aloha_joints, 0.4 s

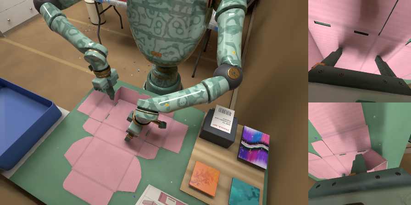R joints 87 36 -108 110 85 -67 12, 436 -94 873, 15 23 -96, -99 4 -14, 0. L joints 66 23 -77 74 100 -80 -21, 524 62 837, 0 -35 -94, 100 0 0, 99. Torso joints 346. Base. Camera 779 269 1474, -53 -23 -81, -42 91 1
[1.158, 0.397, -1.348, 1.296, 1.745, -1.393, -0.363, 0.90, 1.519, 0.620, -1.877, 1.928, 1.489, -1.168, 0.204, 0.00, 0.346, 0.000, 0.000, 0.000]

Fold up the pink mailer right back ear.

[1.140, 0.391, -1.354, 1.282, 1.717, -1.373, -0.384, 0.91, 1.558, 0.564, -1.885, 1.580, 1.737, -1.283, 0.032, 0.00, 0.345, 0.000, 0.000, 0.000]
